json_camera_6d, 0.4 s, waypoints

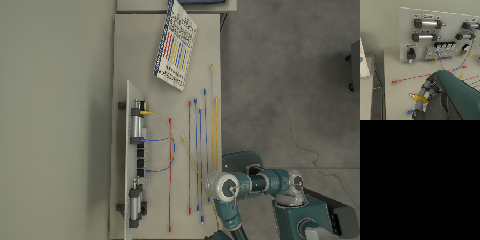R 145 559 991, -16 44 88, -78 -60 16, 0, tips 18 35 106, 19 57 107, 6 45 63, -10 42 56, -20 38 54. Camera 1320, 0 -7 -100
{"arm": {"position": [0.145, 0.559, 0.991], "rotation": [-0.603, 0.666, -0.439, -0.783, -0.601, 0.162], "gripper": 0.000, "thumb": [0.018, 0.035, 0.106], "index": [0.019, 0.057, 0.107], "middle": [0.006, 0.045, 0.063], "ring": [-0.010, 0.042, 0.056], "little": [-0.020, 0.038, 0.054]}}

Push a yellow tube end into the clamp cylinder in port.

{"arm": {"position": [0.140, 0.532, 0.937], "rotation": [-0.783, 0.465, -0.413, -0.578, -0.789, 0.208], "gripper": 0.000, "thumb": [0.021, 0.056, 0.093], "index": [0.024, 0.037, 0.093], "middle": [0.006, 0.045, 0.063], "ring": [-0.010, 0.043, 0.056], "little": [-0.020, 0.039, 0.054]}}
